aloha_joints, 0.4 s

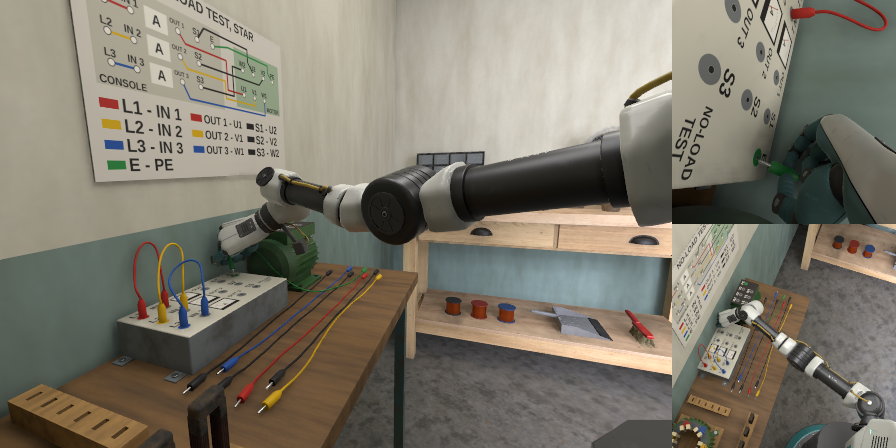R joints 75 32 28 48 -55 -106, 730 -553 87, 56 -45 -70, 62 79 -2, 0, tips 16 40 104, 18 61 107, 6 45 63, -10 43 56, -22 42 51. Torso joints 246. Base. Camera 291 123 306, 25 -95 -17, -97 -25 -2
[1.315, 0.554, 0.491, 0.830, -0.963, -1.842, 0.00, 0.016, 0.040, 0.104, 0.018, 0.061, 0.107, 0.006, 0.045, 0.063, -0.010, 0.043, 0.056, -0.022, 0.042, 0.051, 0.246, 0.000, 0.000, 0.000]

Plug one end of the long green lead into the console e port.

[1.227, 0.564, 0.631, 0.833, -0.996, -1.770, 0.00, 0.019, 0.056, 0.094, 0.021, 0.046, 0.097, 0.006, 0.045, 0.063, -0.011, 0.043, 0.056, -0.021, 0.041, 0.052, 0.246, 0.000, 0.000, 0.000]
